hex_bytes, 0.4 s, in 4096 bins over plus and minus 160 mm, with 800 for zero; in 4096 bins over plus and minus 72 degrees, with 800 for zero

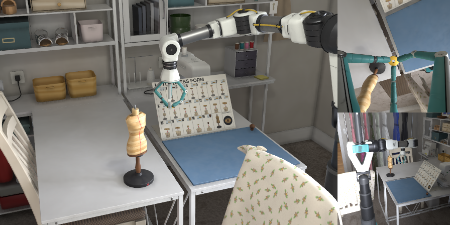R -2 703 1667, 0 100 0, 85 0 -53, 21, tips 0 -16 166, 15 8 167, -15 8 167. Base. Camera 1698, -1 39 92, 100 1 0

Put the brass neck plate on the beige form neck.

3697CD4A3800800800F6A800800800800800800800800800800800800
